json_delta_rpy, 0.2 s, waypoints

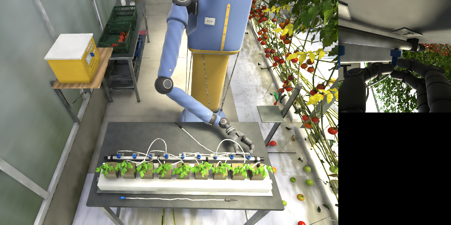R 798 273 857, 78 62 -13, -63 78 -6, 0, tips 0 -14 159, 15 13 159, -15 1 160. Base. Camera 1507 -84 2056, -63 -13 -77, -15 99 -4

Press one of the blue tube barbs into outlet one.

{"arm": {"position": {"x": 0.8, "y": 1.6, "z": -3.4}, "rotation": {"roll": 0.2, "pitch": -0.2, "yaw": 0.1}, "grip": 0.05, "thumb": {"thumb_x": 0.0, "thumb_y": -5.5, "thumb_z": -1.5}, "index": {"index_x": 0.0, "index_y": 6.0, "index_z": 0.0}, "middle": {"middle_x": 0.0, "middle_y": 16.6, "middle_z": -0.1}}, "base": {"forward": -0.1, "left": -0.1, "turn_left": 0.0}}
